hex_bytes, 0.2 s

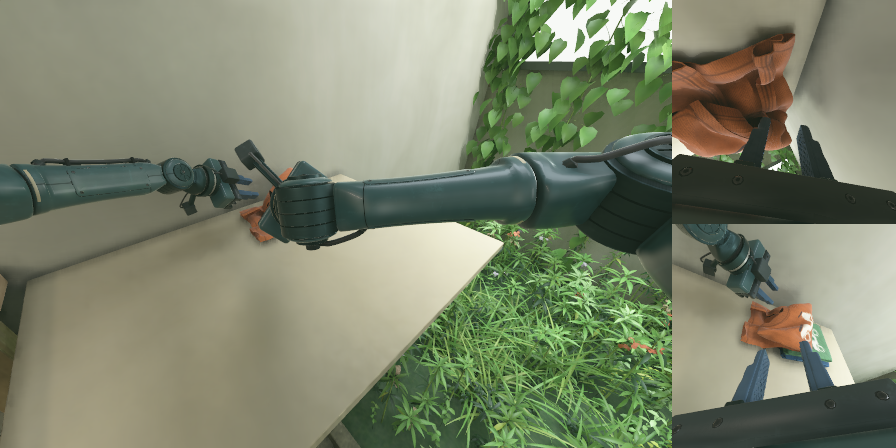R -93 213 415, -31 39 87, 54 -69 49, 38. L -232 296 632, 43 48 76, -46 -61 65, 34. Base. Head 8 33. Camera 395, 0 54 84, 100 0 0

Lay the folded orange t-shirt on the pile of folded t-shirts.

800800800800800800A697E97C98227F47E963CB81800800800800800
